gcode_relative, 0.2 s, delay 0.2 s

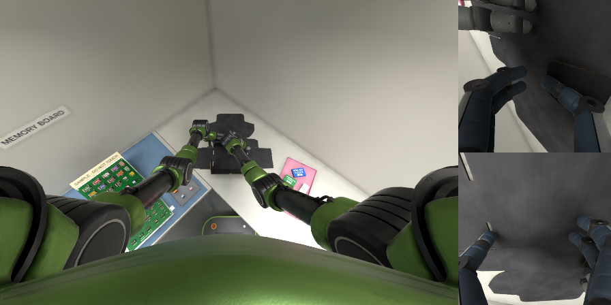R 569 -61 19, 17 4 -98, -8 100 3, 103, tips 0 -61 145, 12 63 146, -12 55 147. L 637 35 38, 10 -73 -67, 10 68 -73, 19, tips 0 18 144, 12 -18 146, -12 -18 146. Base. Head 0 63. Camera 96 0 938, 45 0 -89, 0 -100 0

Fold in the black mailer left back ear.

T1 G91 G1 X0.0 Y0.0 Z0.0 A0.0 B0.0 C0.0 S87.9
T1 M100 (thumb) 0.0 -1.0 0.0
T1 M100 (index) 0.0 1.0 0.0
T2 G91 G1 X-0.5 Y2.3 Z2.7 A0.0 B0.0 C0.0 S31.3
T2 M100 (thumb) 0.0 1.4 -0.7
